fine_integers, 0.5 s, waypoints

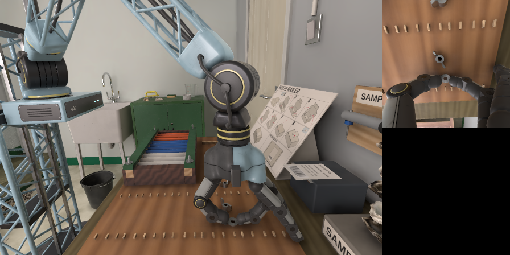R 685 -477 20, 1 -1 -100, 98 -18 1, 14, tips 0 -21 158, 30 110 167, 0 16 160, -30 111 167. Camera 595 -820 322, 3 96 -27, 100 -4 -5
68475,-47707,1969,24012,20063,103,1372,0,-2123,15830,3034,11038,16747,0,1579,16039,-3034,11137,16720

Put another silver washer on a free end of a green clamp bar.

67982,-43483,7545,24145,20117,15,0,0,-1799,15658,3034,10058,17324,0,1013,15776,-3034,10103,17362
